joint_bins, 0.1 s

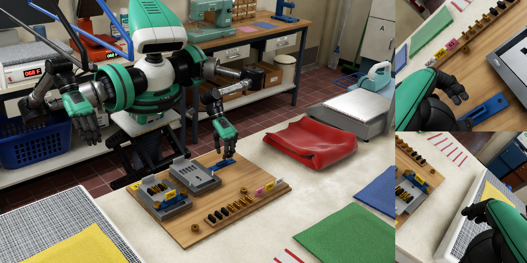R joints -49 73 104 116 95 -98 10, 340 -466 263, 0 0 -100, 100 0 0, 96, tips 15 -12 123, 21 106 124, 4 106 125, -13 107 122, -28 104 102. L joints 96 29 -84 113 52 -87 78, 495 -10 70, 1 0 -100, -100 9 -1, 27, tips 15 -26 124, 23 -68 125, 6 -68 126, -10 -40 66, -21 -39 59. Torso joints 214. Base. Camera 1347 -924 870, -64 59 -49, 67 74 2

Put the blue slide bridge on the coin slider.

128 128 128 128 128 128 128 255 128 128 128 128 128 128 128 128 128 128 128 128 128 128 128 126 128 125 128 125 130 129 70 128 128 128 128 128 128 128 128 128 128 128 128 128 128 128 128 128 128 128
